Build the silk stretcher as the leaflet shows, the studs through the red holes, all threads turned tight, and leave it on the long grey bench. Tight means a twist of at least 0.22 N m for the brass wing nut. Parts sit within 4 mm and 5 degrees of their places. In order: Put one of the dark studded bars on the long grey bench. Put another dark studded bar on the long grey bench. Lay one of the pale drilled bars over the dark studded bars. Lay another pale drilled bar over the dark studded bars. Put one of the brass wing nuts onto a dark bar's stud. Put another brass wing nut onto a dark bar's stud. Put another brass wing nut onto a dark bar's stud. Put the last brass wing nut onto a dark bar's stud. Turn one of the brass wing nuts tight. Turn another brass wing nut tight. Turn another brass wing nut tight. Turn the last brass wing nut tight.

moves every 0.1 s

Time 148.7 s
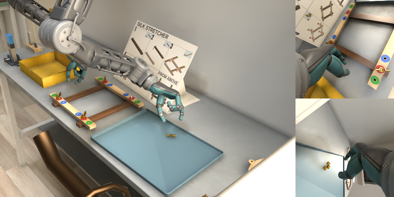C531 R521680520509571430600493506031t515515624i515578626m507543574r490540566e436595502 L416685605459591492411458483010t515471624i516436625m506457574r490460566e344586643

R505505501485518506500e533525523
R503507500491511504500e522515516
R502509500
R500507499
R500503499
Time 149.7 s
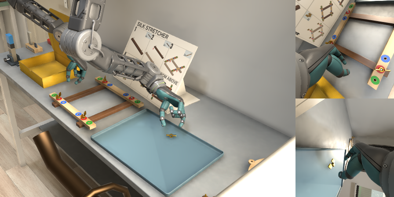C531 R521686520492560420599499489030t515516624i515577626m507543574r490540566e447603511 L416685605459591492411458483010t515471624i516436625m506457574r490460566e344586643

R499520500e517504499
R500519499e515504501
R500517500500500500500
R500510501
R500503501
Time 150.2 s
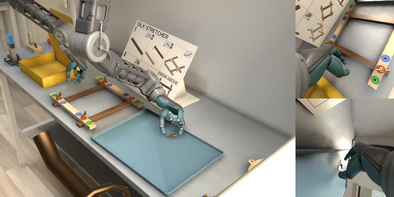C531 R521695521492560420599498489029t515516624i515577626m507543574r490540566e453605512 L416685605459591492411458483010t515471624i516436625m506457574r490460566e344586643

hold
hold
hold
R499503500
R499505500i500498500
R500505500t501505499i501494499m500500498r500500498
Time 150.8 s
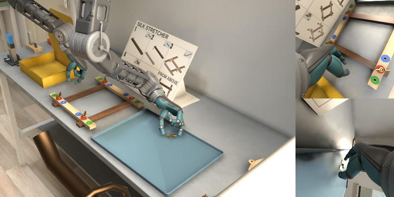C531 R521696521492560420599499489029t515516624i515576626m507543574r490540566e453605513 L416685605459591492411458483010t515471624i516436625m506457574r490460566e344586643

R500504500t500504500i500495500m499500500r499500500
Rt500504500i500495500r500500501
Rt500503500i500496500m500500501r500500501
Rt501503500i500495500
Rt501500500i500499500
R500501500t501504500i500495499m500500499r500500498
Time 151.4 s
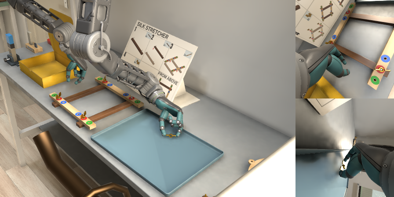C531 R521697520492560420599499489022t514520624i515571626m506543574r490540566e453606513 L416685605459591492411458483010t515471624i516436625m506457574r490460566e344586643

Rm500500497r500500497
Rt501506499r500500497
Ri501495499m500500497r500500497
Rm500500497r500500497
R500500500t502504500r500501498
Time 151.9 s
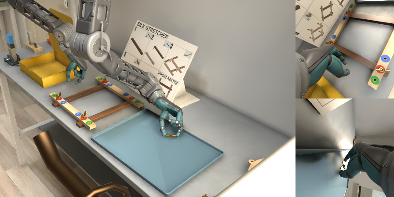C531 R521697520492560420599499489021t514521624i515570625m506543570r490540562e454606513 L416685605459591492411458483010t515471624i516436625m506457574r490460566e344586643

Rm500501498
Ri500496500
R500500500
R500499500
R500496500
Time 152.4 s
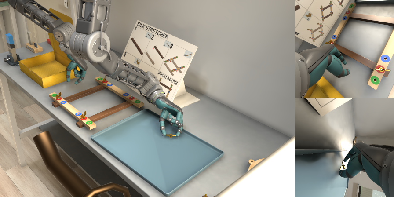C531 R521697521492560420599499489022t515521624i515570626m506544568r490541561e453606513 L416685605459591492411458483010t515471624i516436625m506457574r490460566e344586643

R500489500
R499482501501500499500
R494482506507499496500
R489486512513498491500
R483489518519497486500
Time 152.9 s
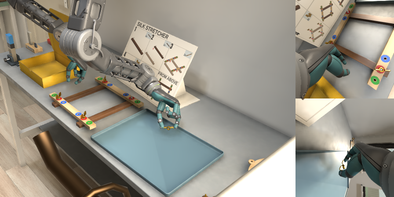C531 R519690524497568427599493490021t515521624i515570626m506544568r490541561e447602508 L416685605459591492411458483010t515471624i516436625m506457574r490460566e344586643

R479492524524497481500
R477494526526499478500t499505499i501495499
R477495527526502477500e482488492
R477495527526506478500e485492499
R477495527526508479500e486496505
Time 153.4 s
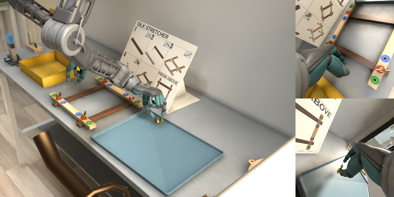C531 R508687539528589463590463478016t514524624i516566625m506544568r490541561e436595502 L416685605458591492411458483010t515471624i516436625m506457574r490460566e344586643

R477496527526510481500t501503500i500497499e493500505
R478497527527511483500i499497501m500499507r500499505e500502504
R484497521523509488500t500502501i499498501e500502504
R491499511t500503501i500497501
R498500502503501499500t500503501i501493500
